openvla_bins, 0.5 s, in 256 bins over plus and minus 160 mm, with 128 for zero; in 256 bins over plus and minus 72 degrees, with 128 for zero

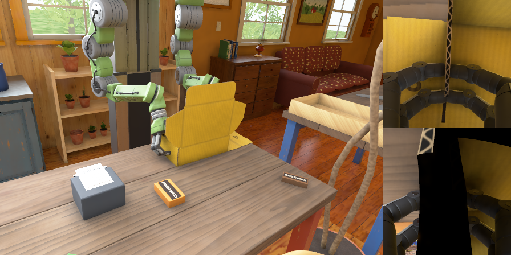R -82 108 1006, 27 96 -7, 82 -19 54, 4, tips 19 -11 129, 18 9 129, -18 9 129, -18 -12 130. L 107 64 1148, 12 98 17, -80 20 -57, 0, tips 18 6 130, 18 -8 130, -18 -5 129, -18 5 129. Base. Camera 538, 7 -91 -41

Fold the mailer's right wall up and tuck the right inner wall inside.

126 137 135 128 128 128 17 128 112 139 128 150 145 128 151 145 128 105 145 128 127 128 128 128 128 0 129 128 127 128 128 128 128 128 128 128 128 128 128 128 128
